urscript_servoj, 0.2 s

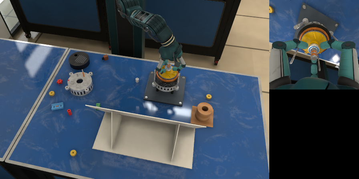R joints -40 23 89 28 -83 138, 409 340 144, 0 0 -100, -7 -100 0, 37, tips 0 -28 135, 23 13 136, -23 13 136. Torso joints 776. Base. Camera 1214 387 981, -61 -16 -78, -24 97 -1
servoj([-0.6946, 0.4014, 1.5516, 0.4873, -1.4438, 2.4013])
rq_move(190)
set_thumb([0.000, -0.028, 0.135])
set_index([0.023, 0.013, 0.136])
set_middle([-0.023, 0.013, 0.136])
set_torso([0.776])
set_base([0.000, 0.000, 0.0000])

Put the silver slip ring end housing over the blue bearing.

rq_move(186)
set_thumb([0.000, -0.029, 0.136])
set_index([0.024, 0.014, 0.136])
set_middle([-0.025, 0.015, 0.137])
set_base([0.000, 0.000, -0.0001])
